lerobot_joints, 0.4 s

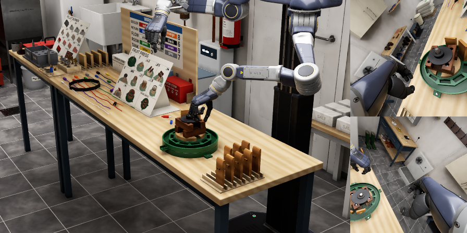R joints 62 91 -72 103 88 -71 11, 500 -212 433, 0 0 -100, 86 50 0, 28, tips 15 17 125, 15 77 125, 6 44 74, -10 40 66, -21 39 60. L joints 46 60 -103 101 42 -50 27, 466 57 188, 1 -1 -100, -77 64 -1, 18, tips 15 -31 124, 24 -63 125, 6 -63 126, -10 -40 66, -21 -39 59. Torso joints 788. Base. Camera 1618 1647 979, -50 -78 -37, -84 54 -1
{"right_j1.pos": 62.2, "right_j2.pos": 90.6, "right_j3.pos": -72.3, "right_j4.pos": 102.6, "right_j5.pos": 87.5, "right_j6.pos": -70.8, "right_j7.pos": 10.9, "right_grip.pos": 29, "right_thumb_x.pos": 15.1, "right_thumb_y.pos": 17.0, "right_thumb_z.pos": 124.5, "right_index_x.pos": 14.9, "right_index_y.pos": 76.8, "right_index_z.pos": 125.0, "right_middle_x.pos": 6.0, "right_middle_y.pos": 43.7, "right_middle_z.pos": 74.4, "right_ring_x.pos": -9.8, "right_ring_y.pos": 40.4, "right_ring_z.pos": 65.8, "right_little_x.pos": -21.5, "right_little_y.pos": 39.2, "right_little_z.pos": 59.8, "left_j1.pos": 45.7, "left_j2.pos": 60.0, "left_j3.pos": -102.6, "left_j4.pos": 100.9, "left_j5.pos": 42.1, "left_j6.pos": -49.9, "left_j7.pos": 26.9, "left_grip.pos": 18, "left_thumb_x.pos": 14.7, "left_thumb_y.pos": -30.7, "left_thumb_z.pos": 124.5, "left_index_x.pos": 23.7, "left_index_y.pos": -63.2, "left_index_z.pos": 125.2, "left_middle_x.pos": 6.3, "left_middle_y.pos": -63.3, "left_middle_z.pos": 125.5, "left_ring_x.pos": -9.7, "left_ring_y.pos": -40.3, "left_ring_z.pos": 66.2, "left_little_x.pos": -21.0, "left_little_y.pos": -38.9, "left_little_z.pos": 59.4, "t1.pos": 787.6, "forward.pos": 0.0, "left.pos": 0.0, "turn_left.pos": 0.0}

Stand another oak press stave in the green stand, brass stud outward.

{"right_j1.pos": 62.2, "right_j2.pos": 90.6, "right_j3.pos": -72.3, "right_j4.pos": 102.6, "right_j5.pos": 87.6, "right_j6.pos": -70.9, "right_j7.pos": 10.9, "right_grip.pos": 29, "right_thumb_x.pos": 14.9, "right_thumb_y.pos": 16.8, "right_thumb_z.pos": 124.5, "right_index_x.pos": 14.5, "right_index_y.pos": 76.4, "right_index_z.pos": 125.0, "right_middle_x.pos": 5.9, "right_middle_y.pos": 43.3, "right_middle_z.pos": 74.7, "right_ring_x.pos": -9.8, "right_ring_y.pos": 40.4, "right_ring_z.pos": 65.9, "right_little_x.pos": -21.3, "right_little_y.pos": 39.2, "right_little_z.pos": 59.9, "left_j1.pos": 61.9, "left_j2.pos": 54.1, "left_j3.pos": -105.9, "left_j4.pos": 105.4, "left_j5.pos": 27.0, "left_j6.pos": -57.6, "left_j7.pos": 42.8, "left_grip.pos": 20, "left_thumb_x.pos": 14.7, "left_thumb_y.pos": -30.1, "left_thumb_z.pos": 124.5, "left_index_x.pos": 23.7, "left_index_y.pos": -64.2, "left_index_z.pos": 125.2, "left_middle_x.pos": 6.3, "left_middle_y.pos": -64.4, "left_middle_z.pos": 125.6, "left_ring_x.pos": -9.8, "left_ring_y.pos": -40.4, "left_ring_z.pos": 66.3, "left_little_x.pos": -21.6, "left_little_y.pos": -38.9, "left_little_z.pos": 59.6, "t1.pos": 786.8, "forward.pos": 0.0, "left.pos": 0.1, "turn_left.pos": 0.0}
